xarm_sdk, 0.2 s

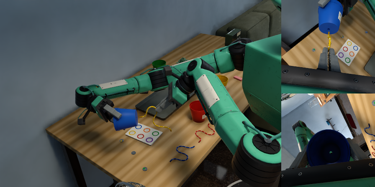R 666 -207 1061, -47 86 -22, -22 -35 -91, 85. L 526 -151 1104, 63 -33 -70, -46 -89 0, 4. Base. Camera 833 599 1680, -26 -81 -53, -92 37 -11
right.set_servo_cartesian([665.7, -207.5, 1060.9, -103.4, 20.6, 23.9])
right.set_gripper_position(658)
left.set_servo_cartesian([525.7, -151.5, 1104.2, 180.0, -45.2, -27.6])
left.set_gripper_position(27)
base.move(0.0, 0.0, 0.0)

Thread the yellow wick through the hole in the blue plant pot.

right.set_servo_cartesian([665.6, -207.8, 1061.3, -103.4, 20.5, 23.9])
right.set_gripper_position(623)
left.set_servo_cartesian([525.5, -151.6, 1104.2, 180.0, -45.2, -27.6])
left.set_gripper_position(32)
base.move(0.1, -0.1, 0.0)
